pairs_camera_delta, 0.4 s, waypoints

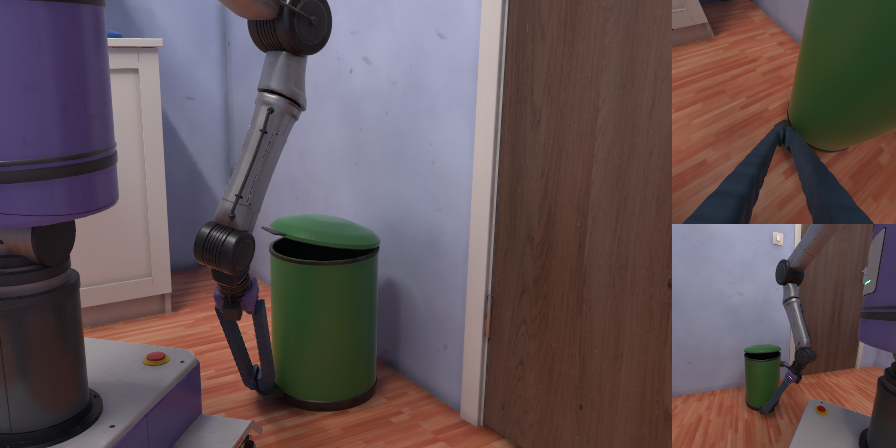R -171 339 1553, 8 72 69, 99 4 -15, 0. Camera 777, 0 -97 -24

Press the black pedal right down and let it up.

position x=+0 y=+23 z=+6 rotation rx=+0.0 ry=+0.0 rz=+0.2
